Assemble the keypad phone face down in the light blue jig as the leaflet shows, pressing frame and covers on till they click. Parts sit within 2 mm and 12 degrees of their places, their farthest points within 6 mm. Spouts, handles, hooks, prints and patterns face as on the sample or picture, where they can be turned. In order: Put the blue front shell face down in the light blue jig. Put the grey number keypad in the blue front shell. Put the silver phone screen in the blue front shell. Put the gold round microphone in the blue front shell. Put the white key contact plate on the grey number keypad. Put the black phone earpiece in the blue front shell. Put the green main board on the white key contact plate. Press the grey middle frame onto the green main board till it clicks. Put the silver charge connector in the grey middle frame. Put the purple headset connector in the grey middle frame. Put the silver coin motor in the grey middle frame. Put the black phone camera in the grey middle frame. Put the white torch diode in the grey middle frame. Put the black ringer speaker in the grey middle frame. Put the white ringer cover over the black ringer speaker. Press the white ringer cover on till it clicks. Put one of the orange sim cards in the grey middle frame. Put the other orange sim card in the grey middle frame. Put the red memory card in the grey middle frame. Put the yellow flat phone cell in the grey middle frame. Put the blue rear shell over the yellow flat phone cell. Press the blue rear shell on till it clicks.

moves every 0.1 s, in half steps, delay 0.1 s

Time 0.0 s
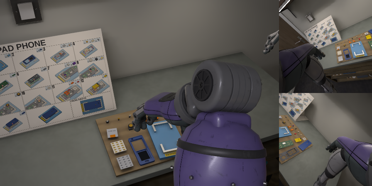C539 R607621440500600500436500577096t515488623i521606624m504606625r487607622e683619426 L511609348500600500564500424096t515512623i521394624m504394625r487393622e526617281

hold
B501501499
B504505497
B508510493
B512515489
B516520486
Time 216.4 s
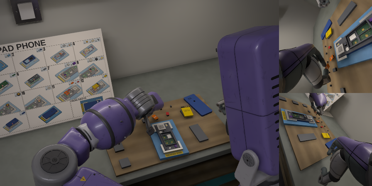C539 R578678434500600500418500557026t516518606i516576607m506543574r490541566e671641404 L503678437461584537432501427002t518467607i519443609m506457568r490459561e453635349

L524496475502422499500
L522498475500422500500e553474572
L522500473500420500500e567470579
L520500474500420500500e573478577
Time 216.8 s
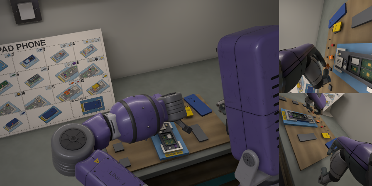C539 R578679434500600500418500557026t516518606i516576607m506543574r490541566e671641404 L508678430447584507490502401002t518467607i519443609m506457568r490459561e464630364

L520500474498422501500e577476570
L520500474498422501500e584450556
L519502472498420501500e591438545
L517500472498420501500e587448536
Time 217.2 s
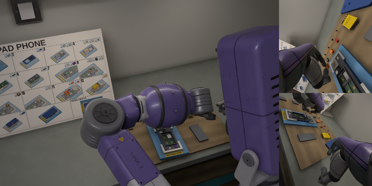C539 R578678434500600500418500557026t516518606i516576607m506543574r490541566e670641404 L512678424450584481539502408002t518467607i519443609m506457568r490459561e480621375

L515500473498420501500e579464530
L515500473500422500500e568472523
L515500473500422500500e555484518
L513500472500422500500e545490514
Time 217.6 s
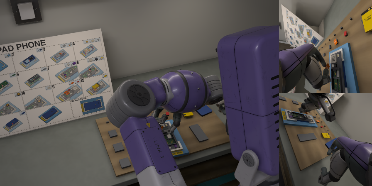C539 R578678434500600500418500557026t516518606i516576607m506543574r490541566e671641404 L516678416472584454587502451002t518467607i519443609m506457568r490459561e495615380

L512500470500422500500e541484507
L513500472500426500500e534482503
L511502474500432500500e523488502
L508506477499442498500e509498504
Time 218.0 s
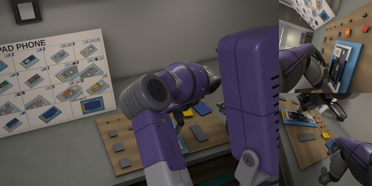C539 R578678434500600500418500557026t516518606i516576607m506543574r490541566e671641404 L519678411496584446600502496002t518467607i519443609m506457568r490459561e502612381

L506510484498460499500e499506502
L504512491498478501500
L503512495500490500500
L501508498
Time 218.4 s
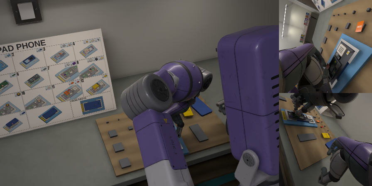C539 R578678434500600500418500557026t516518606i516576607m506543574r490541566e671641404 L521680408508584446599502517002t518467607i519443609m506457568r490459561e501613382

hold
L498502501
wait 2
L500502500
L500504500502502501500
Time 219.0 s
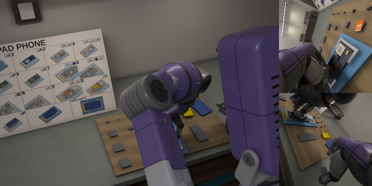C539 R578678434500600500418500557026t516518606i516576607m506543574r490541566e671641404 L520681408508584446599502517002t518467607i519443609m506457568r490459561e501613382

L500506500
hold
L499502498
hold
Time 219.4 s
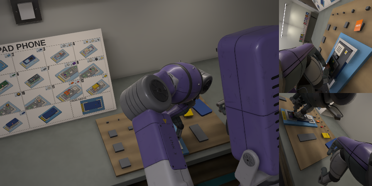C539 R578678434500600500418500557026t516518606i516576607m506543574r490541566e671641404 L520682408507585447599502516002t518467607i519443609m506457568r490459561e501613382

hold
hold
hold
L498502499499498498500
L500502500
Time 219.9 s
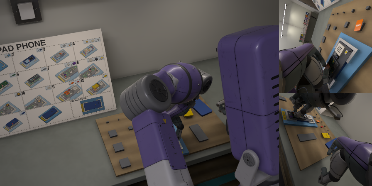C539 R578678434500600500418500557026t516518606i516576607m506543574r490541566e671641404 L520682408508585447599501517002t518467607i519443608m506457568r490459561e501613382

hold
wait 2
L500502500500498500500
L499502498500496500500
L500502500
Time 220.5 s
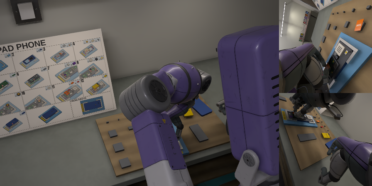C539 R578678434500600500418500557026t516518606i516576607m506543574r490541566e671641404 L520682408508585447598501518002t518467607i519443608m506457568r490459561e500613382

hold
L502502501
hold
hold
hold
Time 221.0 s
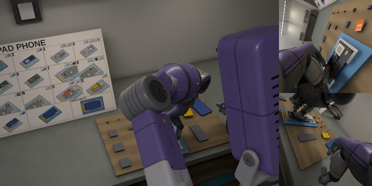C539 R578678434500600500418500557026t516518606i516576607m506543574r490541566e671641404 L520682408509585447598501519002t518467607i519443608m506457568r490459561e501614382

Lt500498499i500501500
Lt500501500i500501500
Li500499500
Lt500502500i500498500
Lt500503500i500497500
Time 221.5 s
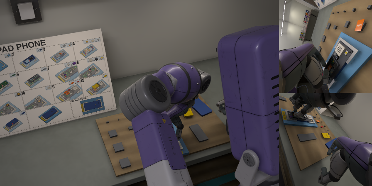C539 R578678434500600500418500557026t516518606i516576607m506543574r490541566e671641404 L521682408509585447598501519004t518469607i519442608m506457568r490459561e501614382

Lt500501500
L498500501i499497500
Li499497501
hold
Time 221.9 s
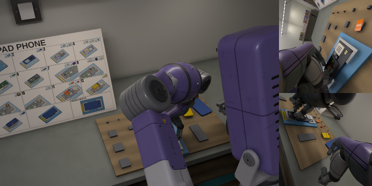C539 R578678434500600500418500557026t516518606i516576607m506543574r490541566e671641404 L520682408509585447598501519006t518469607i518440608m506457568r490459561e501614382

L500500500
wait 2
L500494500
L500488500t500502500i500496501
L499486504500506500500t500503500i500495500m500500503r500501503
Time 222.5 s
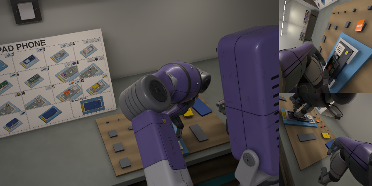C539 R578678434500600500418500557026t516518606i516576607m506543574r490541566e671641404 L520680408509585447598501518008t518470607i518437609m506457568r490459561e501613382

L500486508500516500500t500502499m500500504r500501504
L500490516500534500500m500500505r500501504
L500494523500552500500
L498496532500566500500r500500502e502500499
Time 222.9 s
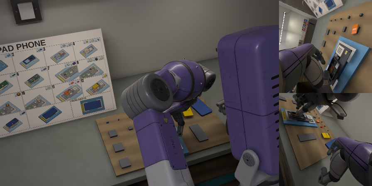C539 R578678434500600500418500557026t516518606i516576607m506543574r490541566e671641404 L520678411497585447600501496011t518472606i518434608m506457573r490460565e502612382

L497498536500578500500e497496497
L497500536500582500500e485494492
L497498536501582502500
L495500535500582500500
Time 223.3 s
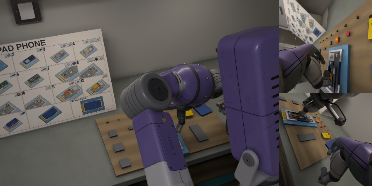C539 R578678434500600500418500557026t516518606i516576607m506543574r490541566e671641404 L518678420467584457581502441011t518472606i518434608m506457574r490460566e500611380

L495500535500584500500e452494478
L494502533500582500500e432516479
L493502533502584499500e418530475
L491502534502582499500e410542469
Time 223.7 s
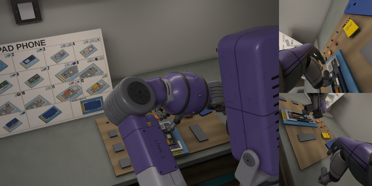C539 R578678434500600500418500557026t516518606i516576607m506543574r490541566e671641404 L516678428448584484531501405011t518472606i518434608m506457574r490460566e487613376

L490500532500582500500e410542460
L488500532500582500500e415532449
L486500533500584500500e421524439
L486502533500584500500e427528437
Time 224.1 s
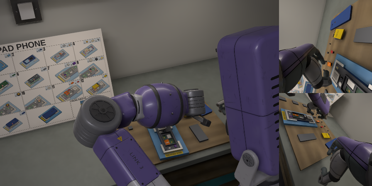C539 R578678434500600500418500557026t516518606i516576607m506543574r490541566e671641404 L514678437449584521463501407011t518472606i518434608m506457574r490460566e470620366

L484506533499582498500e438530442
L486510531499572498500e454526455
L487514527499560498500e471522471
L491520519501542498500e483518484
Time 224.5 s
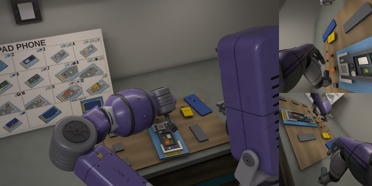C539 R578678434500600500418500557026t516518606i516576607m506543574r490541566e671641404 L513679444464584541426501433011t518472606i518434608m506457574r490460566e460625356

L495524512501524498500
L497520505500512500500
L496516501
L498510501
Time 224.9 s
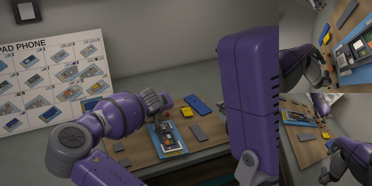C539 R578678434500600500418500557026t516518606i516576607m506543574r490541566e671641404 L512684445469584545419501442011t518472606i518434608m506457574r490460566e459627356

hold
hold
hold
L500504500
L499508498
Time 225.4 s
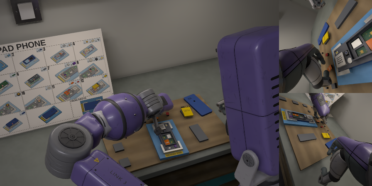C539 R578678434500600500418500557026t516518606i516576607m506543574r490541566e671641404 L512685445469584545419501442011t518472606i518434608m506457574r490460566e459628356

L499510498
L500508500
L500506500
L500504500
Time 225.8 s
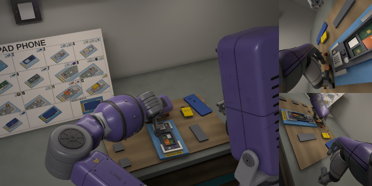C539 R578678434500600500418500557026t516518606i516576607m506543574r490541566e671641404 L512686445469584545419501442011t518472606i518434608m506457574r490460566e458629356

hold
hold
Lt500497500i500503499
Lt500495500i500506499
Li500505500
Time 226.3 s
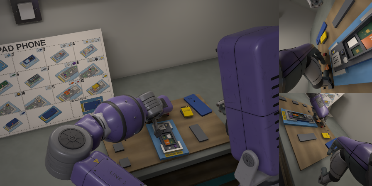C539 R578678434500600500418500557026t516518606i516576607m506543574r490541566e671641404 L512687445469584545419501442007t518469606i518436608m506457574r490460566e458629356

Li501505500
Li501505500
Lt500499500
Lt500498500i500502500
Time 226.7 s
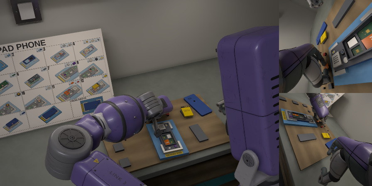C539 R578678434500600500418500557026t516518606i516576607m506543574r490541566e671641404 L512686445469584545419501442002t518467606i519442608m506457574r490460566e458629356

Lt500500499i500501499
Lt500499499i500502499m500500498r500500497
Lt500498499i500504499m500500497
Li500503499m500500497r500500497
